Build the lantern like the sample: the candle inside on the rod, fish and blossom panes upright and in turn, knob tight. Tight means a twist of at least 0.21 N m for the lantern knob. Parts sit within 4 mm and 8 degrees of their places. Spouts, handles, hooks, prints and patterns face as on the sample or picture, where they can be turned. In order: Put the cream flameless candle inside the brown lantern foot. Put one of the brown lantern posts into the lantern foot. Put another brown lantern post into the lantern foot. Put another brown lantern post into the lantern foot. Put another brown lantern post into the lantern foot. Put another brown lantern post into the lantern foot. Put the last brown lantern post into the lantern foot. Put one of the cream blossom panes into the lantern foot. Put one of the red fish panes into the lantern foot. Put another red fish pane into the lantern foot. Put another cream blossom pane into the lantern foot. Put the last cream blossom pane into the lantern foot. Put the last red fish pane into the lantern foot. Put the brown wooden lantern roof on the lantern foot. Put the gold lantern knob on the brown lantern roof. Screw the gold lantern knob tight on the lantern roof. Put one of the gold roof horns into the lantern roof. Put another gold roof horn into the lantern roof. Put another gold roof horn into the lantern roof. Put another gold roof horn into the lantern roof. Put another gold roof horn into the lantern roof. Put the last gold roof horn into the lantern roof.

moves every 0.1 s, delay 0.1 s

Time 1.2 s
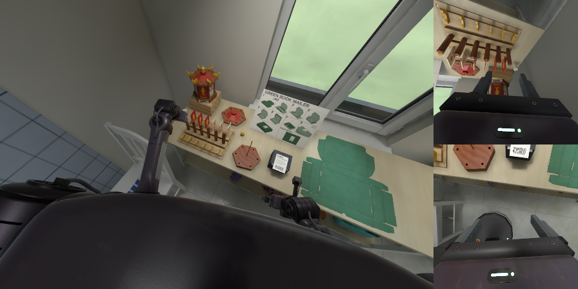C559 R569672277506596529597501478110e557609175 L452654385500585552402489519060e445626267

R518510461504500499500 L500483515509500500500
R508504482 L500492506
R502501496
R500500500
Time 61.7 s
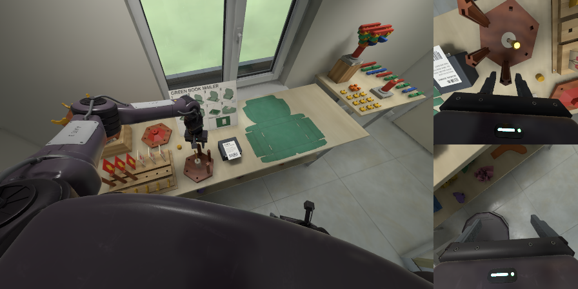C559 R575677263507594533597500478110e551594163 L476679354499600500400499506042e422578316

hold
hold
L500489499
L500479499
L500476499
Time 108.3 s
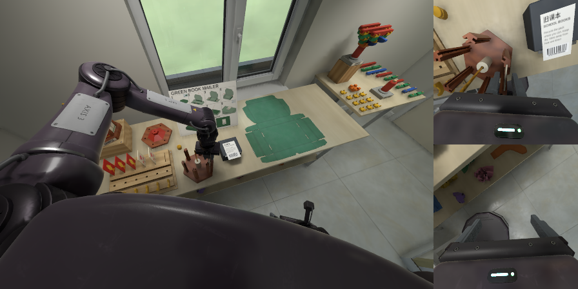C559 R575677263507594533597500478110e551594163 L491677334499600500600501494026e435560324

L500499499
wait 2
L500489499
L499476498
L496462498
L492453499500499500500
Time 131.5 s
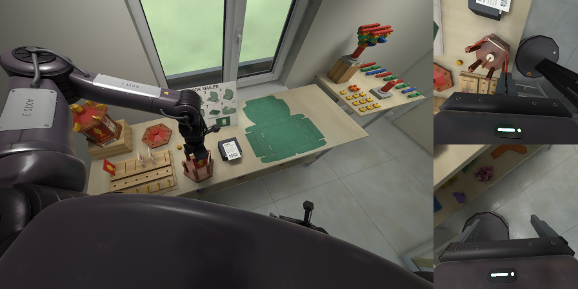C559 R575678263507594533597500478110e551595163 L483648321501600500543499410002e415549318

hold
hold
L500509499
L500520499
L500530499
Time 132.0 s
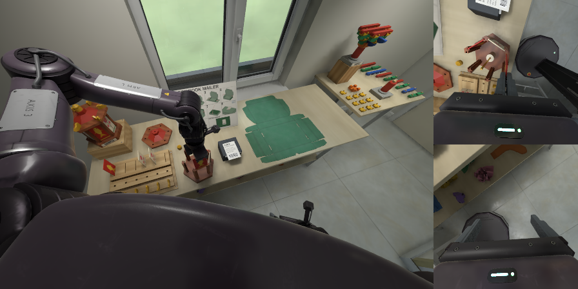C559 R575678263507594533597500478110e551595163 L483649321501600500543499410002e416550318

L500536499
L499539499
L499537499e509519502
L500529499e508514502
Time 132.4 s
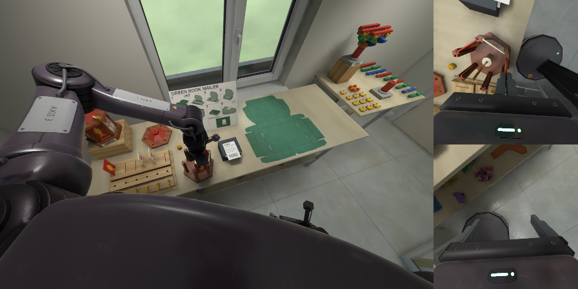C559 R575678263507594533597500478110e551595163 L483665321500600499543499410002e419559319

L500521499e505511501
L500515498e505507501
L500511498e504504501
L500506499e502504500
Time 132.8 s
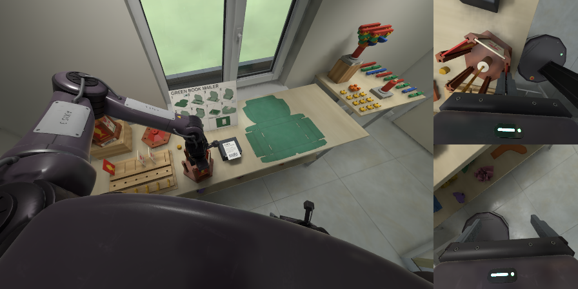C559 R575677263507594533597500478110e551594163 L483676321501600500543500410002e422563320

hold
hold
hold
L500500499
hold
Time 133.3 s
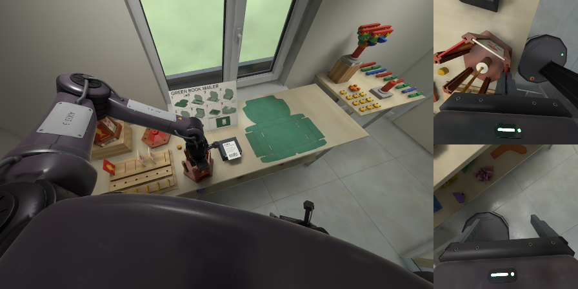C559 R575677263507594533597500478110e551595163 L483677321501600500543500410002e422564320

hold
hold
L500499499
hold
hold
hold
L500499499500500500524
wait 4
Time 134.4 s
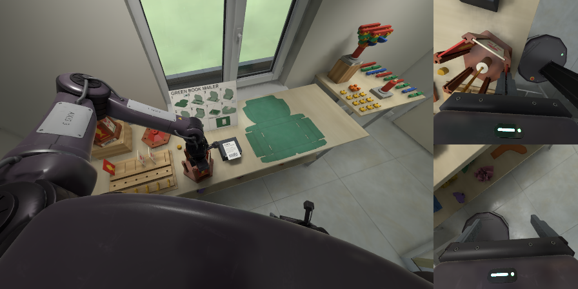C559 R575677263507594533597500478110e551594163 L483677321500600500543500410002e422564320

hold
hold
hold
L500490499
L499482499
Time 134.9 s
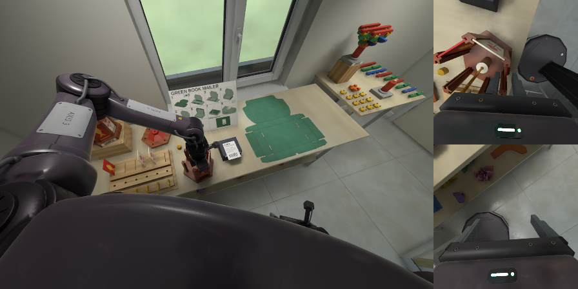C559 R575677263507594533597500478110e551594163 L483677321501600500543499410026e422564320

L497482500500499500500
L492486501500496500500
L480491505500489500500
L467494510500482500500
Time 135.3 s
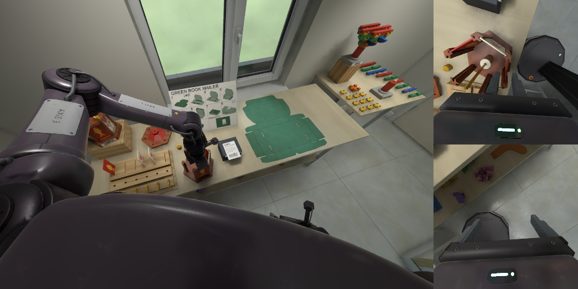C559 R575677263507594533597500478110e551594163 L482670321501600500545499410026e419560319

L454497514500475500500
L446499516500471500500
L443500517500469500500
L444501517500469500500e469495473
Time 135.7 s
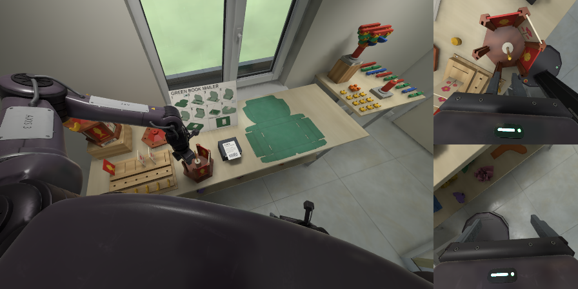C559 R575677263507594533597500478110e551594163 L463668327501600500574499433026e403558310

L444502517500469501500
L444502518500468501500
L444502518500468500500
L445503517500469500500
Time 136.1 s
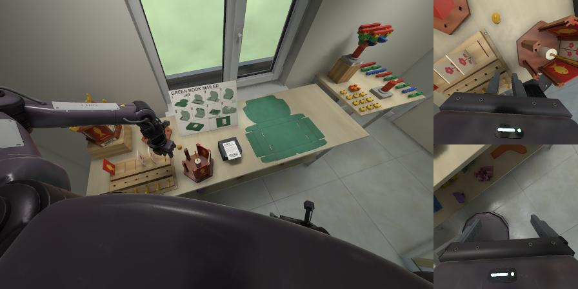C559 R575677263507594533597500478110e551594163 L438669336500600500597500475026e390557298

L448505515500471501500
L454506514500475501500
L467507511500481501500
L480509506500488500500
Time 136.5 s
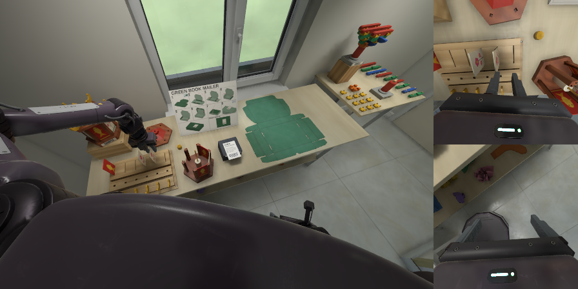C559 R576677264507594533597500478110e552594163 L415671343501600500598499519026e386558291

L492512502501495500500e504501506
L498516499
L501516500
L500515499
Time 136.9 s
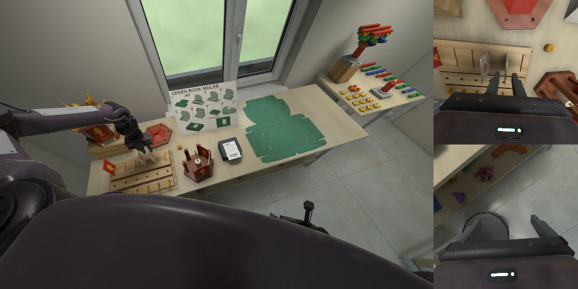C559 R576677263507594533597500478110e552595163 L409677345501600500595499530026e387559293

L501509499
hold
hold
hold
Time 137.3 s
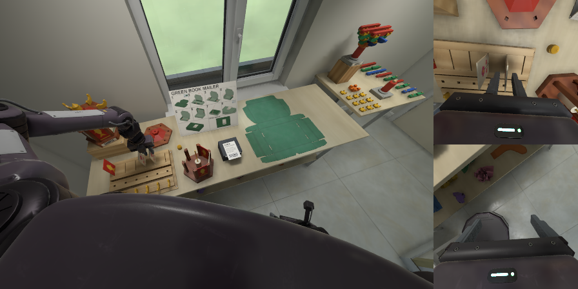C559 R576678263507594533597500478110e552595163 L409682345500600500596500530026e388561295

hold
hold
L502498499
hold
hold
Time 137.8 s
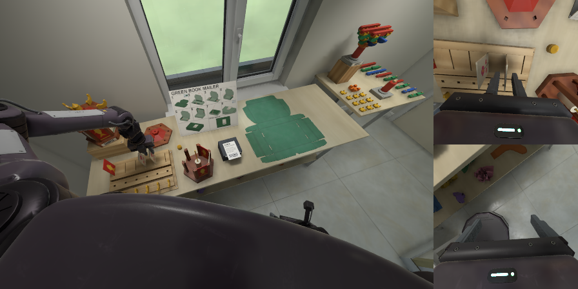C559 R576678263507594533597500478110e552595163 L409682345500600500596500529026e388561295

hold
L501499499500500500474
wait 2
L500499499
hold
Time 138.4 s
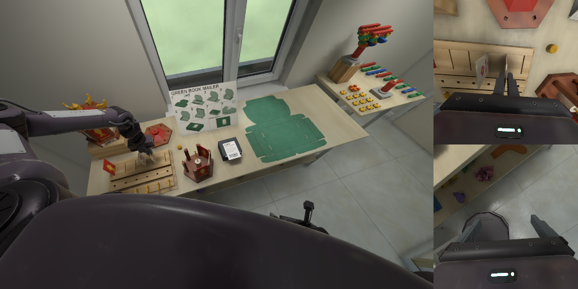C559 R576678263507594533597500478110e552595163 L410682345500600500596500529003e388561295

hold
hold
hold
L501489499
L501478499
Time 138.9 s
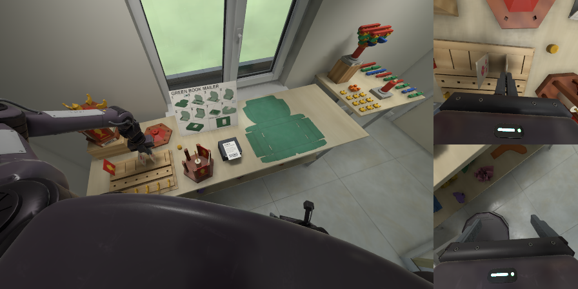C559 R576678263507594533597500478110e552595163 L409682345500600500596500529002e388561295

L503469499500501500500
L508464499500505500500
L520460501500513500500
L532460502500521500500
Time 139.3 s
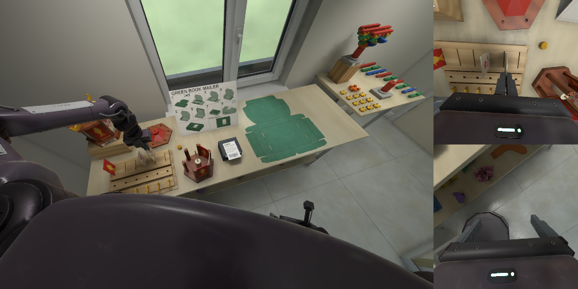C559 R576677263507594533597500478110e552595163 L412668345500600501597500524002e385557290

L541464503500527500500
L544470503499530500500
Re500501500 L546475503500531500500e516490522
L546478502500531500500
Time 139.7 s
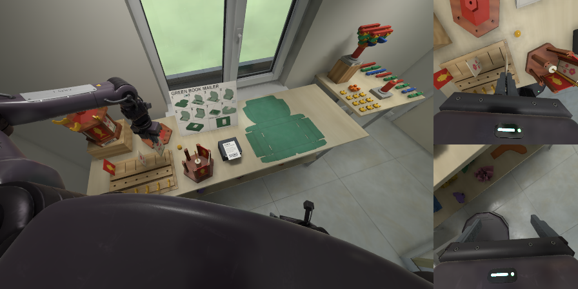C559 R576678264507594533597500478110e552595164 L427654347501600500599499488002e387553293

L546479502500531500500
L546480502500531500500
L546481503500531500500
L545483502500530500500
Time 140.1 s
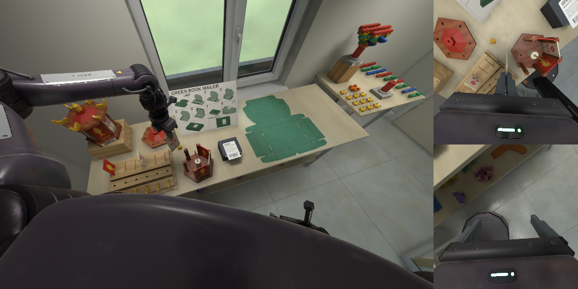C559 R575677263507594533597500478110e551594163 L449644348500600500579500439002e395549303

L541486502500527500500
L534491501500523500500e525490517
L523497501500516499500
L513503500500509499500
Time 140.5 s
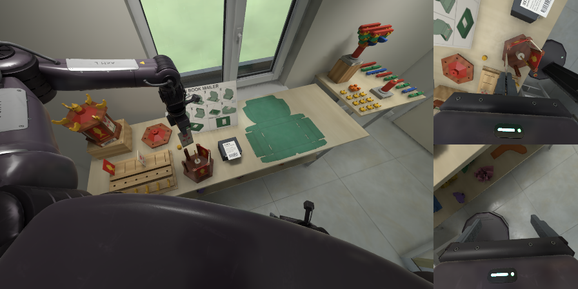C559 R575677263507594533597500478110e551594163 L464639349500600500552500415002e406545312

L505510499
L501513499501501500500
L499509500
hold
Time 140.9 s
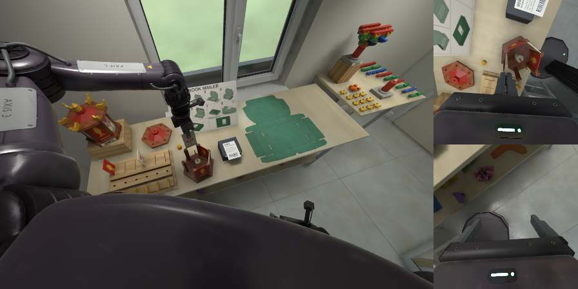C559 R575677263507594533597500478110e551594163 L468644349500600500545500411002e410546314

hold
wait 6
L500500498
hold
hold
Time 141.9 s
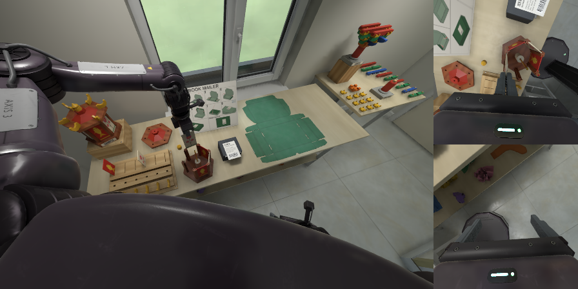C559 R575677263507594533597500478110e551594163 L468644349501600500545500411002e409546314

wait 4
L500499500
L500500501499500500500
hold
L500501499
L500502499500499500500
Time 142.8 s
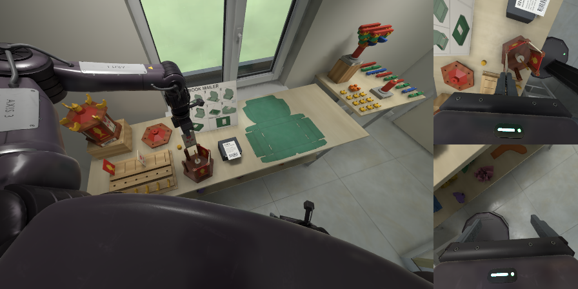C559 R575677263507594533597500478110e551594163 L468644350501600499545499411002e410546315

L500503499
L500503499
L500503499
L500503499
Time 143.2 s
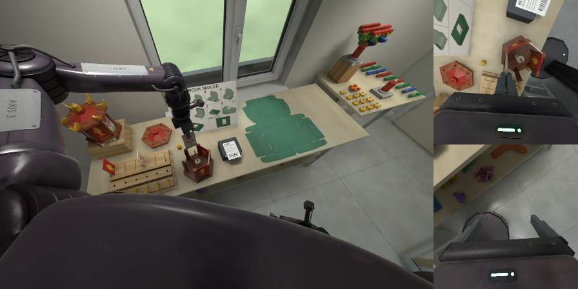C559 R575677263507594533597500478110e551594163 L468646350501600499546499411002e410547315

L500503499
L500502499
L500501499
hold
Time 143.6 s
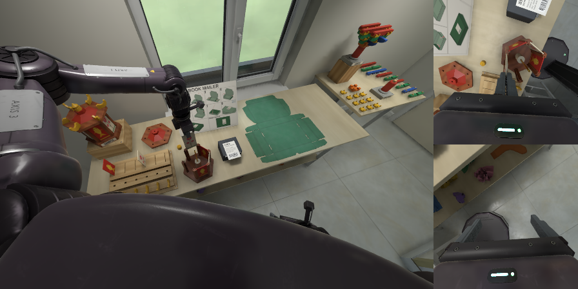C559 R575677263507594533597500478110e551594163 L468647350501600499546499411002e410548315

hold
hold
L500509499
L500520499
